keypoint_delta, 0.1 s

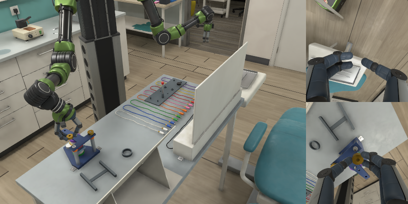R -375 733 867, 0 100 1, -95 1 -31, 19, tips 0 -19 145, 12 17 146, -12 17 146. L 371 727 1881, 0 100 0, 34 0 94, 17, tips 0 18 130, 12 -17 131, -12 -16 130. Base. Camera 909, -2 55 83, 100 3 0

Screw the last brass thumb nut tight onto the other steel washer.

R499517498486501494513501503t500510496i500491497m500492497 L500500500499500496502500505t500499500i500500500m500500500 B500500500
